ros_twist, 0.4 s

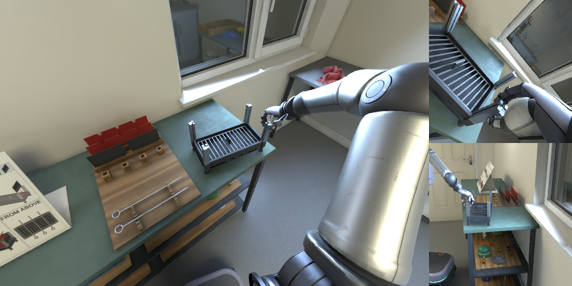R 545 -393 154, 3 0 -100, 99 11 3, 23, tips 12 21 105, 20 57 105, 5 57 105, -8 35 49. Base. Head -18 48. Camera 126 -27 622, 64 -21 -74, -31 -95 0

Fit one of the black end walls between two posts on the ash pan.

twist: {linear: {x: 0.049, y: -0.011, z: 0.138}, angular: {x: -0.01, y: -0.03, z: -0.14}}
gripper: {position: 0.026}
thumb: {thumb_x: 0.000, thumb_y: 0.005, thumb_z: 0.000}
index: {index_x: 0.000, index_y: -0.004, index_z: 0.000}
middle: {middle_x: 0.000, middle_y: -0.005, middle_z: 0.001}
ring: {ring_x: 0.000, ring_y: -0.003, ring_z: 0.009}
cmd_vel: {linear: {x: 0.000, y: 0.000}, angular: {z: 0.000}}
head: {pan: 0.00, tilt: 0.00}
